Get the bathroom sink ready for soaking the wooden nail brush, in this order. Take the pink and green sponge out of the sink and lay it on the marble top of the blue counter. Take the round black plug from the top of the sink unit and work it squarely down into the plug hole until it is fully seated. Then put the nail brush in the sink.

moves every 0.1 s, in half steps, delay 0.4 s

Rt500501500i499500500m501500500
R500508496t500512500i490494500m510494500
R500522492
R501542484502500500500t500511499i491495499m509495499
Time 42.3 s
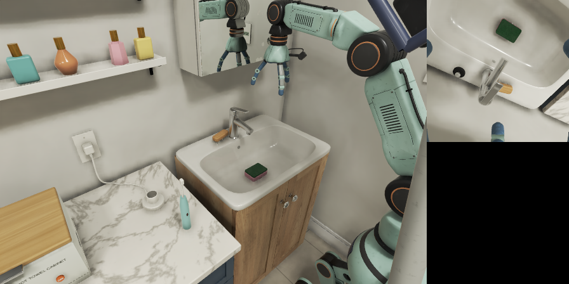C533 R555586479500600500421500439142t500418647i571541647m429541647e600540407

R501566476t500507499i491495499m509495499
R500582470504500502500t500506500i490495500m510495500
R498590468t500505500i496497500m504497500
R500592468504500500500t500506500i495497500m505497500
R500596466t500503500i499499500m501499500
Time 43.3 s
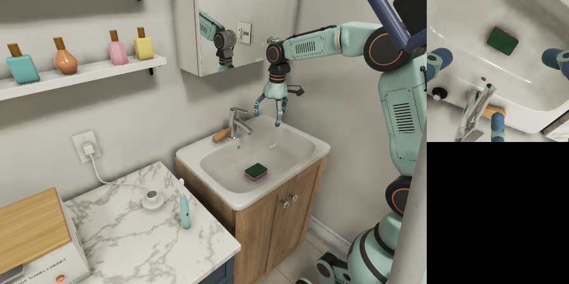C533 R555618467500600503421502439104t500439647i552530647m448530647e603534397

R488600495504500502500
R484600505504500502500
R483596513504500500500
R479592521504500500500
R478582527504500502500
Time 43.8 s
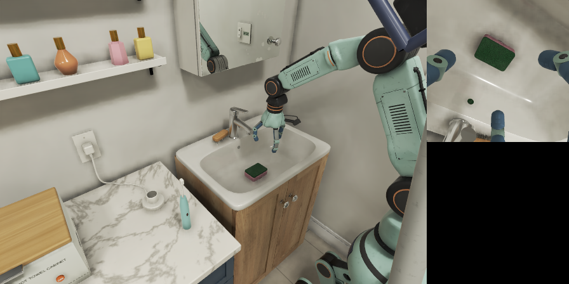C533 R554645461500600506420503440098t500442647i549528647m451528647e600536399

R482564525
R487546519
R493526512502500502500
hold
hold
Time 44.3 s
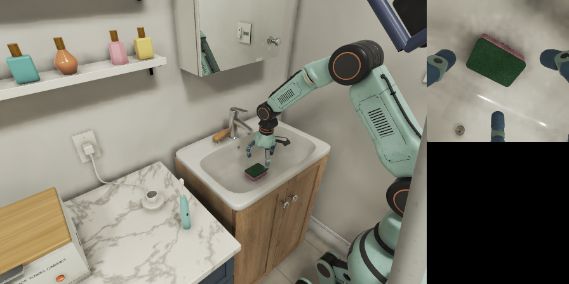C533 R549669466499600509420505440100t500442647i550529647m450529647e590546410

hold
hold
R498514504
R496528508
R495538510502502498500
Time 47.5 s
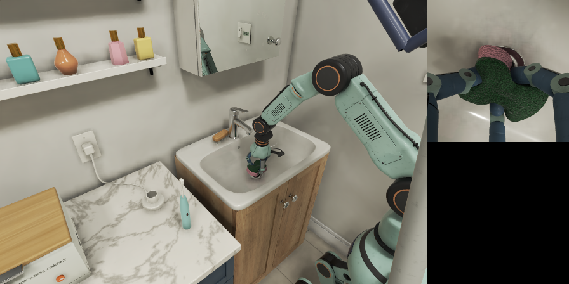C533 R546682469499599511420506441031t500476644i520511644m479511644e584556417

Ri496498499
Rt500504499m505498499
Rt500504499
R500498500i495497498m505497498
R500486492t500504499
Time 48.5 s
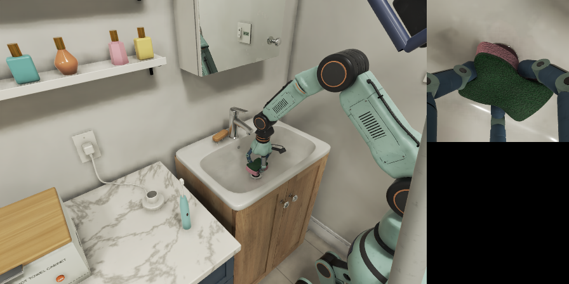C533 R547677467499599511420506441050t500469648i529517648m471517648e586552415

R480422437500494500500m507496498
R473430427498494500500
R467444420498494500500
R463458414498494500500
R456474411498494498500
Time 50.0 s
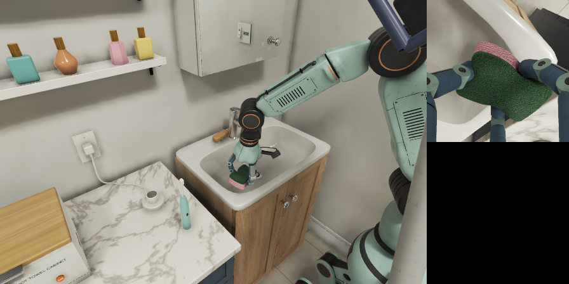C533 R522643409498599511430507429052t500468648i530517648m470517648e593533384

R452498409498494500500
R452500409498494500500
R452500409498494500500
R450504411498494500500
R447512419498494500500
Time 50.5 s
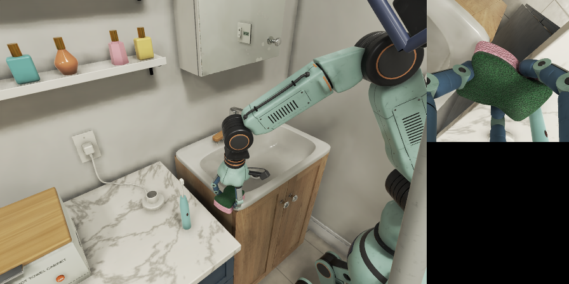C533 R509643384497599511433506426052t500468648i530517648m470517648e585535377

R439534448
R439556478
R450560497
R466550504500500502500
R484540503
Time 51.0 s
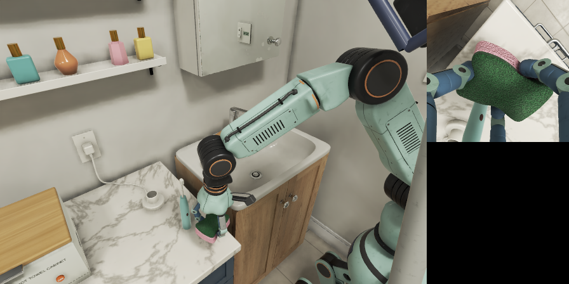C533 R495644360497599510438506422052t500468648i530517648m470517648e573542368

R496532502
R500518502
hold
hold
hold
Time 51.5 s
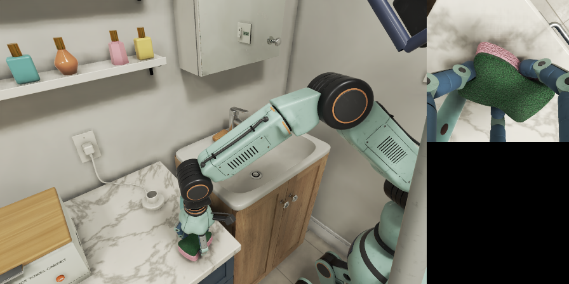C533 R484657357497599510438506422052t500468648i530517648m470517648e560553366

Rt500502499i496497499m504498499
Rt500492500i505503500m495503500
Rt500480499i515508499m485508499
Rt500479498i516510498m484509498
Rt500482498i515509498m485508498
Rt500492500i508505499m492505499
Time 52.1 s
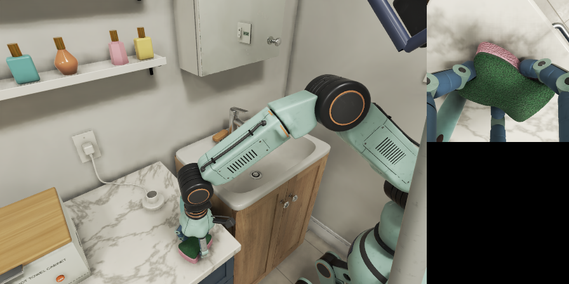C533 R484659358497599510438506422052t500468648i530517648m470518648e560554366

Rt500498500i503502499m497502499
hold
Rm501500500
Rt500501500
hold
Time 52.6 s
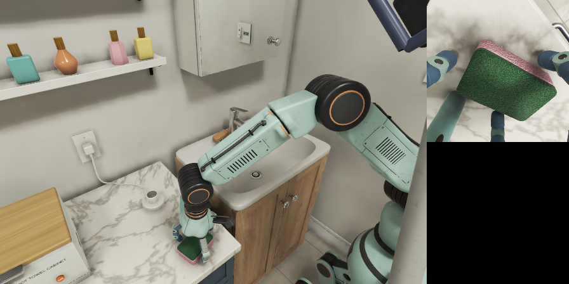C533 R484659358497599510438506422098t500443646i549528647m451528647e560554366

hold
R500482500t500505500i494496500m505497500
R502460500t500511500i489493500m511494500
R516436499i489493500m511494500
R532424500t500511500i489494500m510494500
R557432509502498502500t500511500i490494500m510494500
R574448524504498502500t500511500i490494500m510494500
R571468552504498500500t500512500i490494500m510494500
R561488576504500500500i494496500
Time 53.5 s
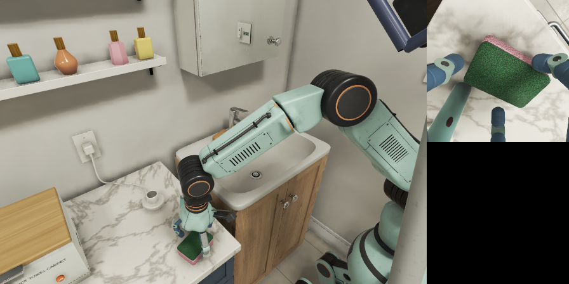C533 R485651358497599510438506422078t500453647i540523646m460524646e563550366

R556498589504500500500t500508498i490495497m510494497
R556498591504498500500t500504500i497499500m503498500
R554498591504498502500t500509497i489494496m511493496
R554500591t500519492i478487488m522487488
R554500591504500500500t500504499i496497499m505497499
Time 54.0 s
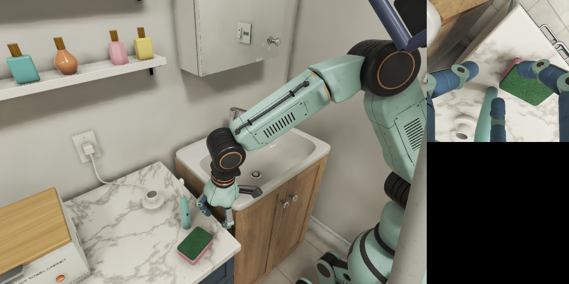C533 R502639368495599513439507421046t500469647i527515646m473516646e581537372

R554500591506500500500t500493503i508504504m492505504
R554498589506498500500i514508508
R556498591504498502500t500493503
R556500591504500502500
R554500591506500500500
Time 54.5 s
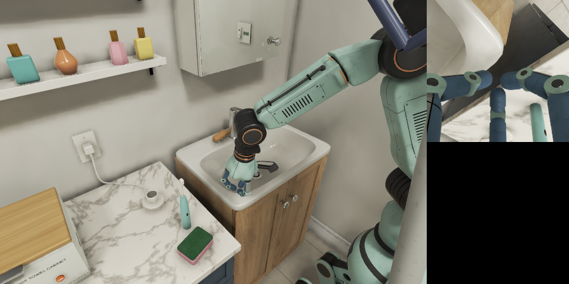C533 R517639393493599515440508421007t500485641i509505639m491505639e594531378

R552498591506498500500
R554498591
R556500589504500502500
R554500591506500502500
R554500591
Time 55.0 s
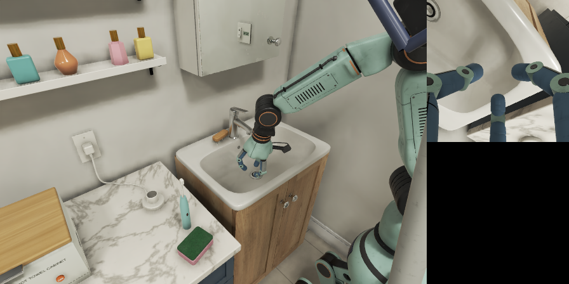C533 R532639417492598519440510420037t500473647i523513647m477513646e604529381

R552500591504498500500
R546500593506498500500
R540500598506498502500
R532502600
R524502603504500500500
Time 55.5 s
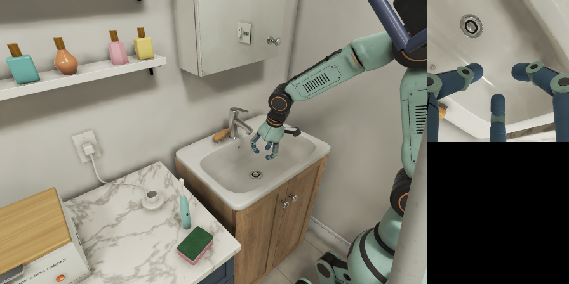C533 R546639442490597521441511420037t500473647i523513647m477513646e608528384

R514504603506500500500
R506504604506500502500
R496504604506498502500
R490506605
R482508601504500502500
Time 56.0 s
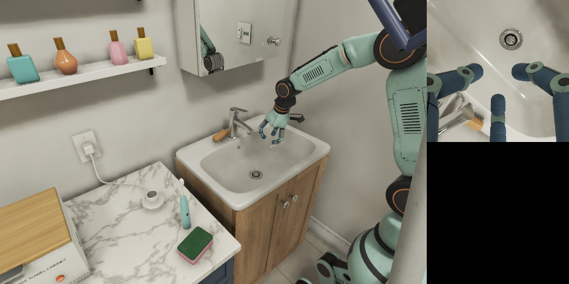C533 R556639468489596524442513419037t500473647i523513647m477513646e605532394

R472510600506500502500
R458512593506498502500
R447516585504498504500
R438518574504498504500
R436518562
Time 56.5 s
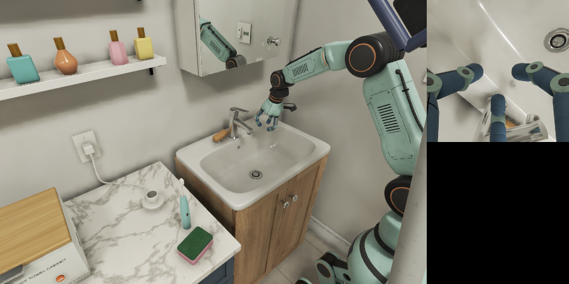C533 R555641497487596527443515419037t500473647i523513647m477513646e600543411

R447514543504500502500
R464510526504500502500
R483504511
hold
R498500500
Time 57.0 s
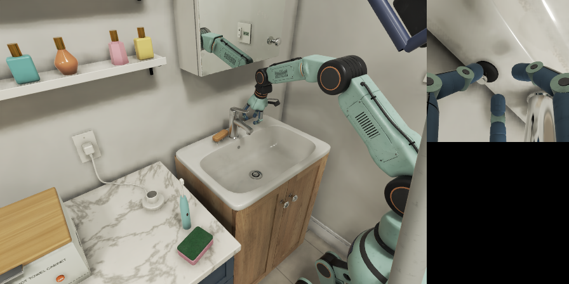C533 R541645519485595529444516419037t500473647i523513647m477513646e591562428

hold
R498502502
R495508510
R491516519
R489520521
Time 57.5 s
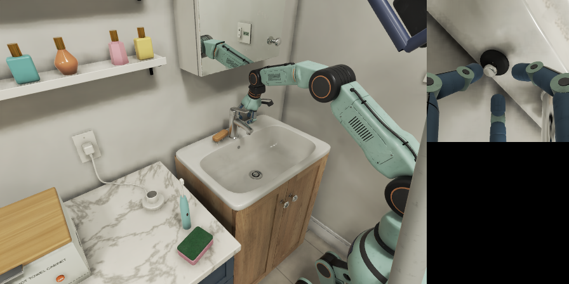C533 R536646523485594531444517419037t500473647i523513647m477513646e588568430

R491520517
R495516512
R496516508
R496518506502498500500
R496516504
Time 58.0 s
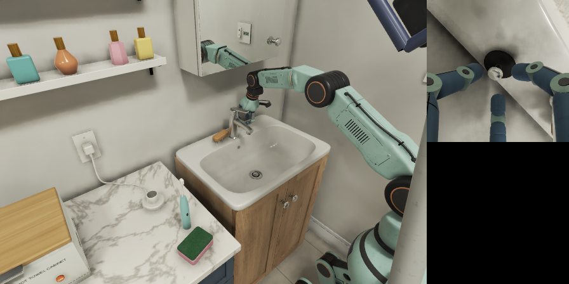C533 R534649526485594530444517419037t500473647i523513647m477513646e587573433

R498508502
hold
hold
R498504502t500505500i495498500m503498500
R494508502
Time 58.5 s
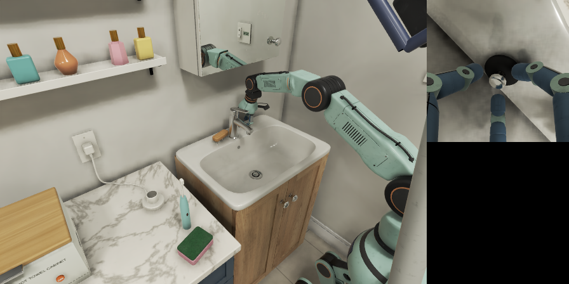C533 R533654528485594531445518419037t500473647i523513647m477513646e586578435

R494508502t500505500i495497500m504498500
Rt500505500i496498500m504498500
Rt500505500i496498500m504498500
R500498500t500505500i496498500m504498500
R504488494t500505500m504498500
R507476488t500500499i501500500m504498500
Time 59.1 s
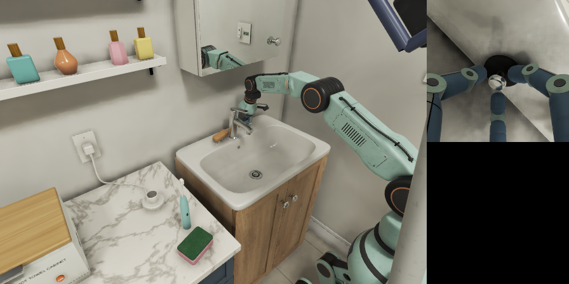C533 R532655529485594531444518419028t500478647i518510646m480512646e585580436

R511476479t500499499i501500500m501499500
R512484475t500506497i493495496m505496497
R509492481t500511496i487493494m509494495
R504498494498500500500t500510497i489494495
Rt500510496i489493494m510494494
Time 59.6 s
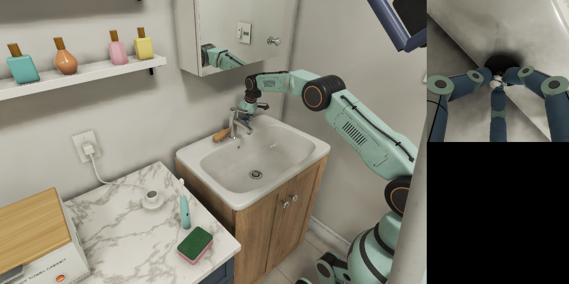C533 R533653527485594531444518419019t500483647i515509647m484510647e586577434

hold
R502498496
R511496485500506500500m509494495
R522494473500512500500
R537490454498518500500
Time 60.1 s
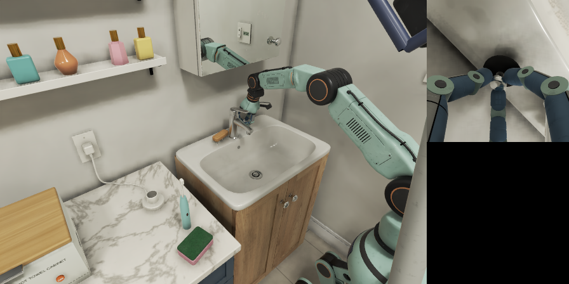C533 R535651524484594531444517419016t500484646i514509646m486509646e587571432

R552486437498524500500
R561484424498528500500t500511495i487492493m510493495
R563486420498530500500t500512494i486491492m512492494
R561498418496532498500t500513494i484490491m514492493
R555512416496532498500
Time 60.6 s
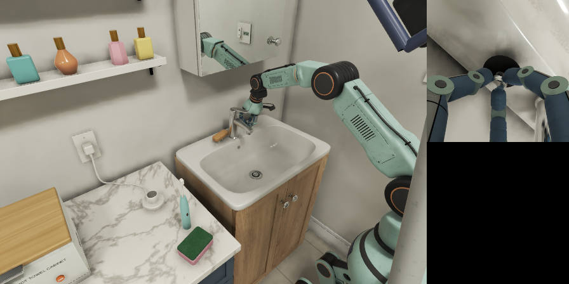C533 R540649518487594531438517423016t500484646i514509646m486509645e589563427

R541536421496534498500
R527558424496534500500m513491492
R510574433496532500500
R494580438496532500500
R477578449496532498500
